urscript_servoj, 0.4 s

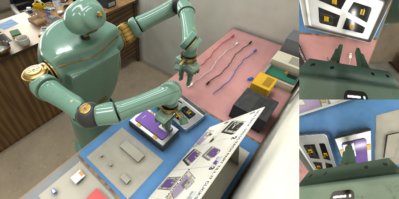R joints 108 1 -80 62 -137 122 19, 607 21 67, 0 0 -100, 0 -100 0, 0. L joints 150 50 -128 110 142 -94 159, 512 270 108, 0 -1 -100, -99 15 0, 40. Torso joints 155. Base. Camera 901 -401 790, -46 50 -73, 74 67 -1
servoj([1.8845, 0.0092, -1.3901, 1.0894, -2.3988, 2.1361, 0.3341]) # right
rq_move(255) # right
servoj([2.6216, 0.8807, -2.2290, 1.9234, 2.4715, -1.6443, 2.7677]) # left
rq_move(162) # left
set_torso([0.155])
set_base([0.000, 0.000, 0.0000])

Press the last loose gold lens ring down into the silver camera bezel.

servoj([1.9154, 0.0437, -1.3830, 1.1789, -2.3840, 2.1804, 0.3690]) # right
servoj([2.6225, 0.8805, -2.2289, 1.9240, 2.4721, -1.6447, 2.7685]) # left
